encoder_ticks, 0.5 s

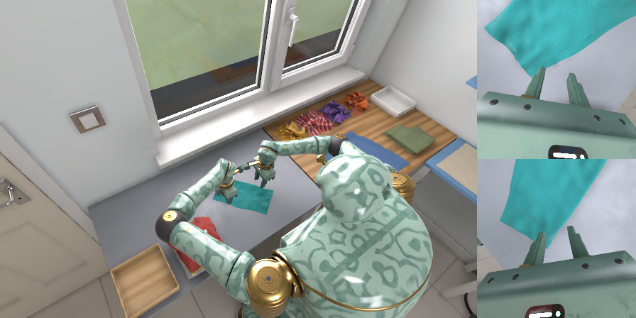R joints 75 26 -79 97 -144 107 129, 478 -75 68, -1 8 -100, 100 -7 -2, 39. L joints 90 28 -98 96 -125 90 129, 490 94 69, -1 -7 -100, -100 7 1, 39. Torso joints 276. Base. Camera 32 397 1049, 49 -37 -79, -56 -83 5
2904,2341,1146,3155,412,3262,3520,39,3070,2364,936,3138,626,3069,3514,39,276,0,0,2048

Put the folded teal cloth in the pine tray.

2931,2309,1135,3046,499,3204,3264,36,3022,2366,980,3200,557,3074,3783,36,276,0,0,2048
